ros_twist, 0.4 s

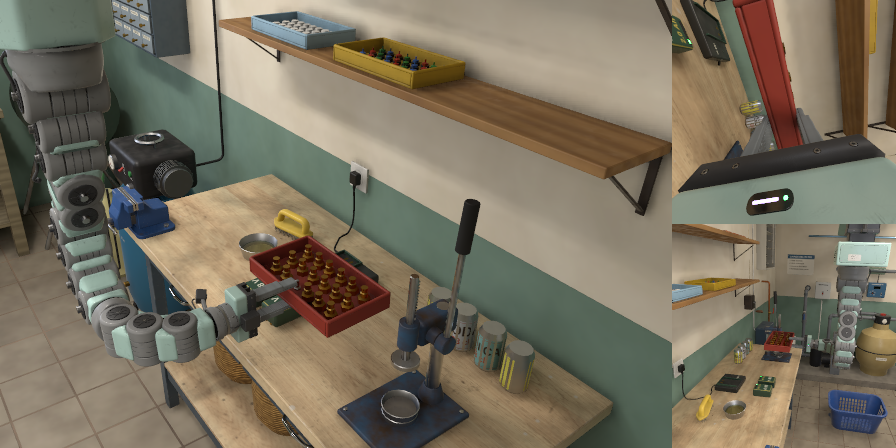R 338 333 1123, -1 100 1, 0 -1 100, 39. Base. Camera 1263 -254 1906, -69 53 -49, 59 81 3

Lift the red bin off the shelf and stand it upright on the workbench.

twist: {linear: {x: -0.014, y: -0.123, z: -0.200}, angular: {x: 0.00, y: 0.00, z: -0.01}}
gripper: {position: 0.001}
cmd_vel: {linear: {x: 0.000, y: 0.000}, angular: {z: 0.000}}
